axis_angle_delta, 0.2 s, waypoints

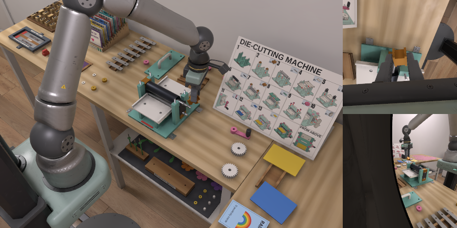R 492 -157 172, -10 1 -100, -95 -31 9, 25. Camera -168 -634 981, 50 45 -74, 63 -78 -5

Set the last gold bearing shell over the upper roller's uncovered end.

position: 0.1 1.5 0.8; rotation: 0.14 0.31 0.94 17.6; gripper: 1.5
